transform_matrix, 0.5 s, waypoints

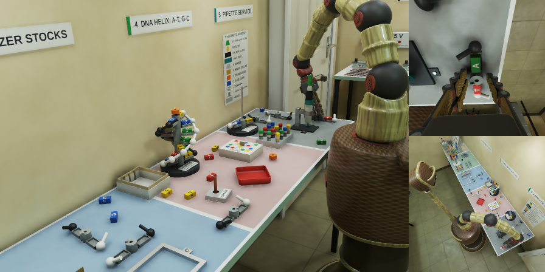R 202 -537 31, -35 14 -93, -36 -93 0, 43. Base. Camera 322 1284 603, 24 -91 -35, -97 -23 -5
matrix: 0.866 -0.361 -0.348 0.202 -0.334 -0.933 0.137 -0.537 -0.373 -0.002 -0.928 0.031; gripper: 0.043
base: 0.000 0.000 0.000

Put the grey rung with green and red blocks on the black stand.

matrix: 0.866 -0.360 -0.348 0.202 -0.333 -0.933 0.137 -0.537 -0.374 -0.002 -0.928 0.031; gripper: 0.021
